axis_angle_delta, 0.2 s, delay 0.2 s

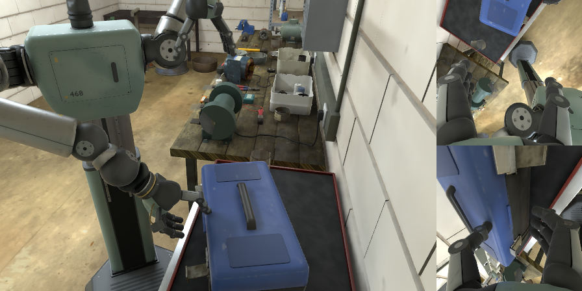R 542 162 1127, 5 62 -78, -26 -75 -61, 69, tips 0 -40 145, 23 47 147, 0 47 147, -23 47 147. L 289 291 1456, 0 0 -100, 0 -100 0, 126, tips 0 76 145, 23 -74 147, 0 -74 147, -23 -74 147. Camera 1087 12 1687, -79 31 -53, 37 93 0

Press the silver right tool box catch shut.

right position: 0.1 -0.5 -2.7; rotation: 0.99 -0.15 -0.05 13.7; gripper: 7.4; thumb: 0.0 -0.5 0.0; index: 0.0 0.0 -0.1; middle: 0.0 0.0 0.0; ring: 0.0 0.0 0.0
left position: 0.0 0.0 0.0
